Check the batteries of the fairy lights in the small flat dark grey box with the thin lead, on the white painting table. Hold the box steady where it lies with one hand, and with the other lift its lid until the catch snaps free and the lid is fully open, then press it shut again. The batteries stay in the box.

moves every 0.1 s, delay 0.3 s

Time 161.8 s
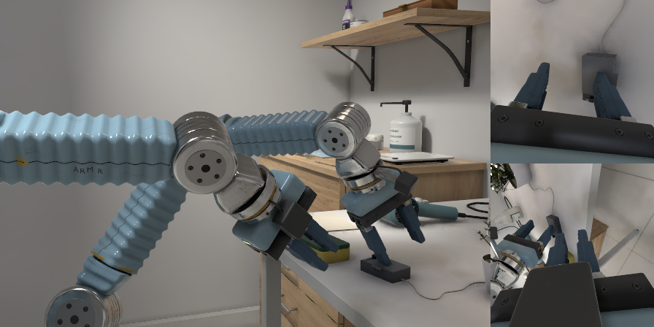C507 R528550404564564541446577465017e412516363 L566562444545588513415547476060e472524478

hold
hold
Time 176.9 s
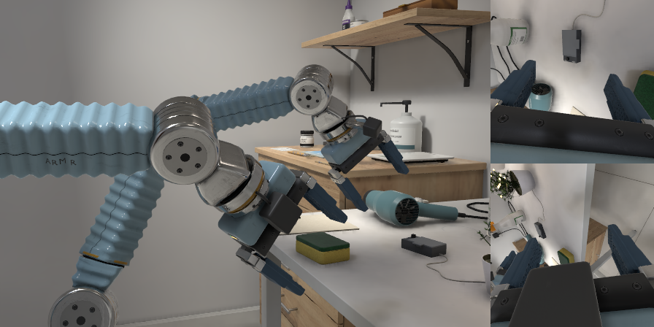C507 R524546396565565540445576466094e407515360 L565541470559579517424561478094e458518484

hold
hold
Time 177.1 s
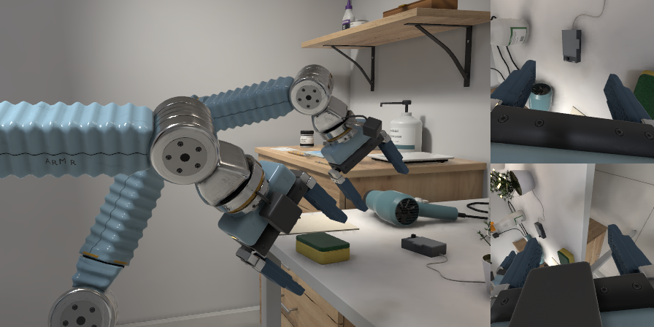C507 R524546396565565540445576466094e407515360 L565541470559579517424561478094e458518484

hold
hold
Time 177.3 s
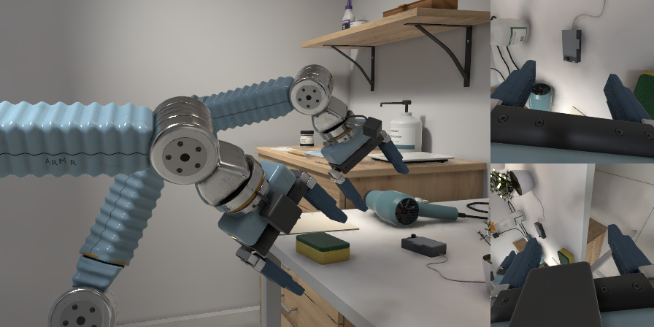C507 R524546396565565540445576466094e407515360 L565541470559579517424561478094e458518484

done
